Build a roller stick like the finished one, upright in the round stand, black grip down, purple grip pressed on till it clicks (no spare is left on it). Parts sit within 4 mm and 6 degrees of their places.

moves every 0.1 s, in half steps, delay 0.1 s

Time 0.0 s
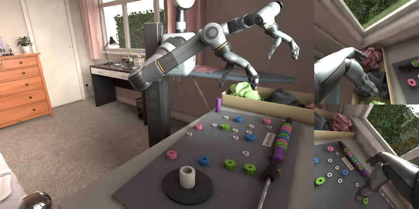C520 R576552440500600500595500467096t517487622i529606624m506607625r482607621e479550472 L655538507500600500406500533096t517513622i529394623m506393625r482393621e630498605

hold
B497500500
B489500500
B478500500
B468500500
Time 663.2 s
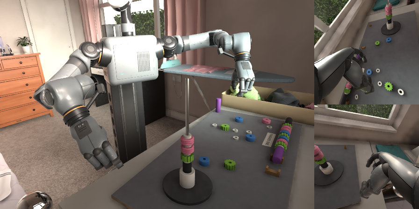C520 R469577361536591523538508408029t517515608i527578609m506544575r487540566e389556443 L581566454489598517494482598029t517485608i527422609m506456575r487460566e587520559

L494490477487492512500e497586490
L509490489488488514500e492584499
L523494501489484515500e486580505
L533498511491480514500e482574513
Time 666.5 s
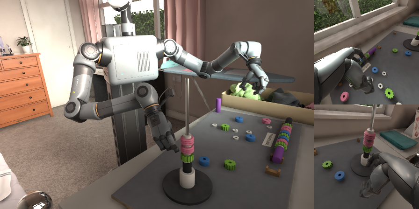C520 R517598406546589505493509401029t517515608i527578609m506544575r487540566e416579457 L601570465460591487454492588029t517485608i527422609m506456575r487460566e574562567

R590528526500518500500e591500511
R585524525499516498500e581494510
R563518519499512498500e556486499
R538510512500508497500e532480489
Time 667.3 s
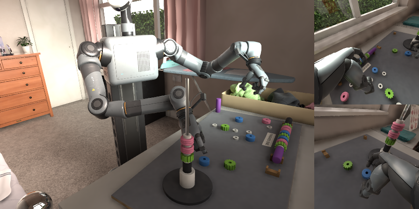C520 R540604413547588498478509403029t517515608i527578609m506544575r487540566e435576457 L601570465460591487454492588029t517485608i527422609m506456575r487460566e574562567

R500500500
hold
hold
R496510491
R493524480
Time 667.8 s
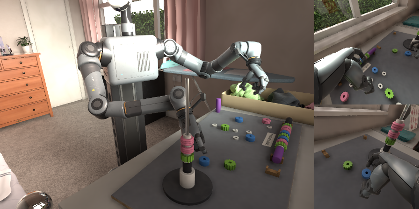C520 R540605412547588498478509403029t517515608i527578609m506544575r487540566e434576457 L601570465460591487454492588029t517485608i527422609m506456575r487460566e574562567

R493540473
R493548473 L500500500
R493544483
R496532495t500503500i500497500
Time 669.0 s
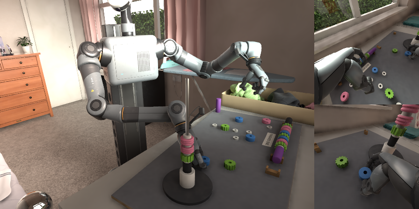C520 R538617407547588499481509402021t517519608i526570610m506544575r487540566e433577458 L601570465460591487454492588029t517485608i527422609m506456575r487460566e574562567

Rt501507498i500494497
R500498500500498500500m500500497r500500497
R500488500500498500500t500506499i499493498m500500497r500500497
R500476500m500500497r500500497e496492488
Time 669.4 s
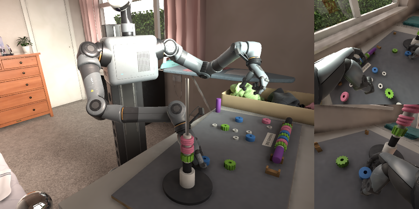C520 R538617407547588500483509402019t517521607i526570608m506544572r487540563e432577457 L601570465460591487454492588029t517485608i527422609m506456575r487460566e574562567

R499460498m500500497
R499452498m500500497r500500497
R500468500
Rm500500497r500501497
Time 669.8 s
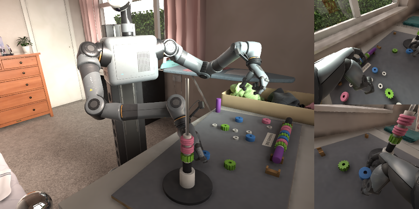C520 R538608407547588501484509402019t516521608i526570609m506544568r487540560e432576455 L601570465460591487454492588029t517485608i527422609m506456575r487460566e574562567

hold
R500500500m500500497
R498496501m500501498r500501499 L500502500t500497500i500503500
R492484499500496500500 L498512501t500495500i499505500
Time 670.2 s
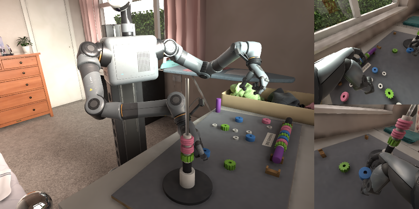C520 R538608407547588501484509402019t516521608i526570609m506544565r487541558e432575455 L601570465460591487454492588029t517485608i527422609m506456575r487460566e574562567

R482466496500492500500 L498528501
R468440493500488500500 L500552500t500496500i499505500
R455416493500484500500e454484474 L501574502t500497500i500505500
R450404492500480500500e451476469 L498588501
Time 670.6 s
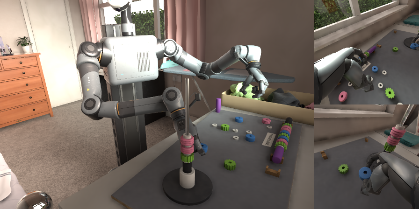C520 R533598406547588504491509401019t516521608i526570609m506545564r487542557e425574451 L601579465459591487454492588021t517480608i526428609m506456575r487460566e571566569

R450402489500480500500e456474470 L498590501t500498500
R450400489501480502500 L498590501502500499500
R450398489503480500500 L498584501t500500499i500503499m500500499
R449400490502480499500 L501560502i500500499m500499500
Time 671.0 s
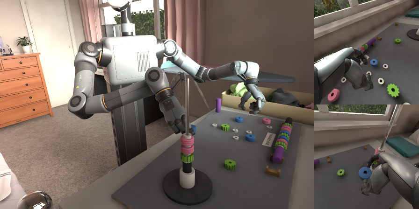C520 R520573404546588512508509401019t516521608i526570609m506545564r487542557e416568445 L601601465460591488454491588017t517478608i526431609m506456575r487460566e567571570

R449400490500480500500 L501536502t500500499i500502499m500500499
R449400490500480500500 L498516501t500498500i500499500m500500501
R450400489501478502500e479456474
R450400489501478502500e480452472 L500500500
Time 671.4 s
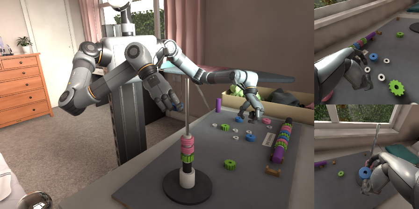C520 R510554402544588518521509403019t516521608i526570609m506545564r487542557e410560440 L601606465460591488454491588016t517477607i526432608m506456575r487460566e565572570

R452400485500480500500
R462402471500478500500
R476410453500474500500
R500432428500472500500
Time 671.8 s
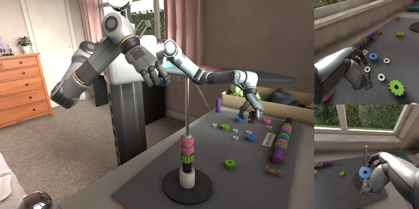C520 R500532398540588525538509408019t516521608i526570609m506545564r487542557e410548434 L601606465460591488454491588016t517476607i526431608m506456575r487460566e565572570

R526456410500474500500t502506498r500501499
R544480404500478500500
R549496408500480500500
R541504431500486500500
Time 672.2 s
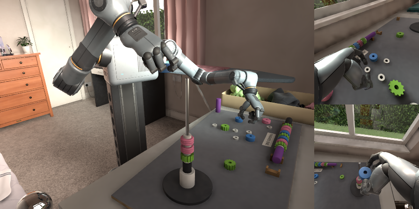C520 R506524379533588533556510417019t517522608i526570609m506545564r486543556e423533430 L601606465460591488454491588016t517476607i526431608m506456575r487460566e565572570

R527504456497494500500
R512502479497498500500
R503502493
hold
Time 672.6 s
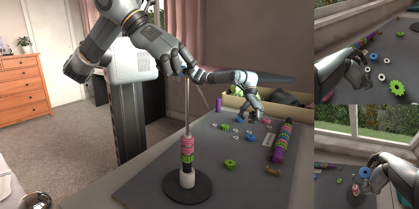C520 R512524371532588535561510421019t517522608i526570609m506545564r486543556e429527430 L601606465460591488454491588016t517476607i526431608m506456575r487460566e565572570

hold
hold
hold
hold
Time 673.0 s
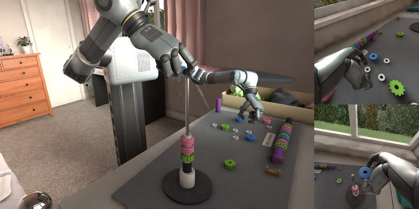C520 R512524371532588535560509421019t517522608i526570609m506545564r486543556e429528430 L601606465460591488454491588016t517476607i526431608m506456575r487460566e565572570

R513500515 L503510493
R525500528502500499500 L507522485
R529506533 L511538477
R527510530502500499500 L513550473
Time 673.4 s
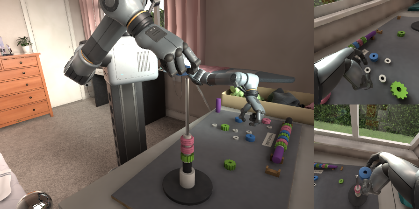C520 R516525375532588535560510421019t517522608i526570609m506545564r486543556e430530430 L602610462460591488454491588016t517476607i526431608m506456575r487460566e566573567

R518514522 L510544480
R508516511 L504530492t500498500i500502500
R502514506 L500516500499498498500t500495500i500504500
R500512503 Li500504500
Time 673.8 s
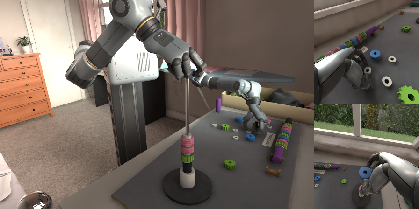C520 R518528378533588535560510421019t517522608i526570609m506545564r486543556e430533431 L604618460460591488454491588013t517475607i526433608m506456575r487460566e565575564

R500516500 L500498500500496500500i500504500
R500524500 Lt500498500i500504500
R500536500 L500500500500496500500i500504500
R500552500 Lt500501500i500500501
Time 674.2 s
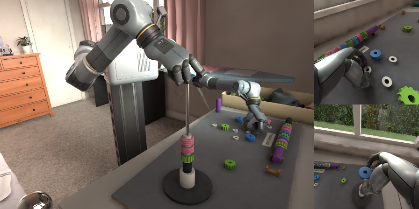C520 R518533378532588535560510421019t517521608i526570609m506545564r486543556e429537431 L604618459460591486451492587008t517472608i525437609m506456575r487460566e564575564

R500568500 L498500501500498500500t500500499i500501499m500500499
R500584500 L498502501500496500500t501497498i500503498m500500497r500500497
R498588501 Lt500498499
R498588501 L500498500500498500500t500496499i499504499m500500497r500500497
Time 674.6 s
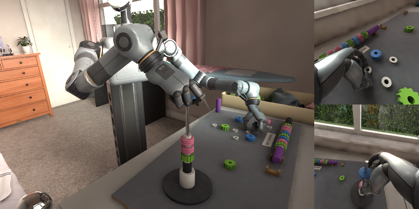C520 R518550378533588536560510421019t517522608i526570609m506545564r486543556e426547434 L604618460460591486449492586008t517472607i525438608m506456573r487460564e564576565

R498590501 L500490500500498500500m500500497r500500497
R500584500 L500478500t501495498i500506498m500500497r500500497
R500560500 L500460500t501493498m500500497
R500534503t501505499i500495499 L500452500i499507497m500500497r500500497
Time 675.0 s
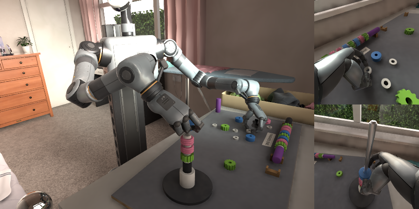C520 R518568378533588536560510421019t517521608i526570609m506545564r486543556e424555437 L604613460461591485448491585008t517472608i525438609m506456570r487460561e565575565

R498516501500498500500t500502500i500498500 L500466500m500500497
Rt500499500i500501500 Lm500500497r500499497
Rt500498500
Rt500498500i500502500 Lt502492497m500500497
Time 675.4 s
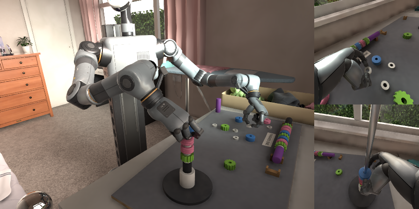C520 R518570378532588536561510421021t517520608i526571609m506545564r486543556e423556438 L604609460461591485448492585008t516472608i525438609m506456566r487459558e566574565

R500498500t500497500i500502500 Lr500499499
Rt500494500i500506499m500500502r500499502
Rm500499505r500499505
Rt500497500i500504500m500500506r500499506
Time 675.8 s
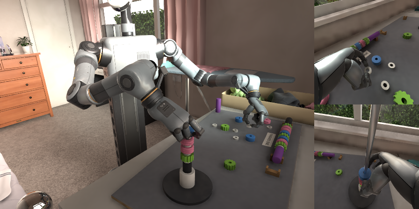C520 R518570378532588536561510421028t517515608i527576609m506545566r487542558e423556438 L604609460461591485449492585008t516472608i525438609m506456564r487458557e566574565

R499500498m500500506r500499505 L499498498
R489498488m500500506r500499505 L491490491
R475496476r500499504 L480478480500502500500
R452498458m500499503r500499504 L462460461500504500500
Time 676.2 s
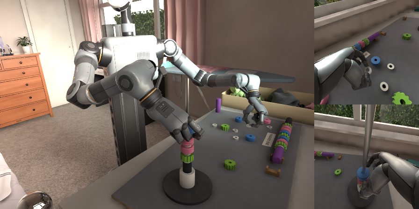C520 R516570376532588536561510421030t517514608i527578609m506544573r487541565e423555437 L602607457460591485449492586008t516472608i525438609m506456564r487458557e566574564

R432504443498500501500 L449444446500504500500
R418510441e467482489 L443436438500504500500
R413514444497500502500 L442434436500506500500
R411518445495500504500 L440434437500506500500
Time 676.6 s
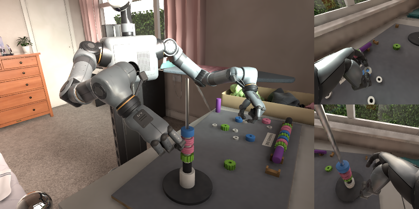C520 R499571363531588535561509421029t517514608i527578609m506544574r487540567e416551435 L590593445460591487452491588008t516472608i525438609m506456564r487458557e568572555

R412522450496502505500 L440436437500504500500
R415520450496502505500 L440436437500504500500
R419518452 L440436437498506501500
R440514464497500502500 L442434436498506501500
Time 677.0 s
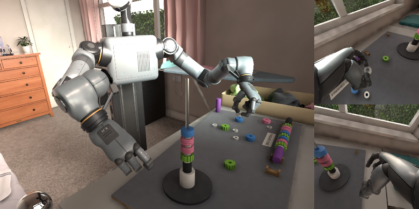C520 R480576352529590532560509421029t517514608i527578609m506544574r487540567e412549434 L576579431459591489456492589008t516472608i525438609m506456564r487458557e570569541

R462508478 L443434438500506500500
R483502490 L441434439500506500500
L440436437
L440436437498504501500
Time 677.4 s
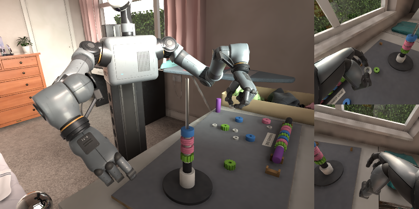C520 R475577349528591531560509420029t517514608i527578609m506544574r487540567e411547434 L561563415459591491460491591008t516472608i525438609m506456564r487458557e569562524

L440434437497506500500
L441436439499506498500t503492497m500499499r500499499
L443434438500504500500
L440434437500504500500
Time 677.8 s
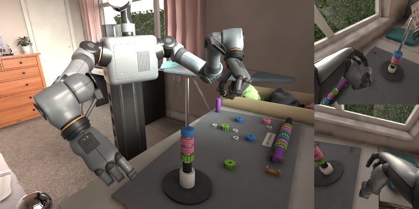C520 R475577349528591531560509420029t517514608i527578609m506544574r487540567e411547434 L550550403459591492463491593008t517472608i525438609m506455563r486457556e565553507

L440434437498506501500
L440436437498506501500
L440436437
L442436440499504498500
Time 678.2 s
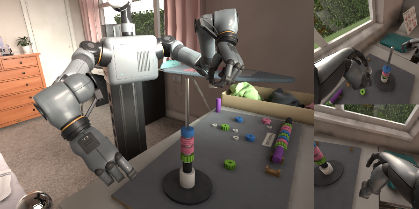C520 R475577349528591531560509420029t517514608i527578609m506544574r487540567e411547434 L536536389458591494467491594008t517472608i525438609m506455563r486457556e556539492

R498500501 L445440444499506498500
L460454458
L474472474
L489486488498500501500
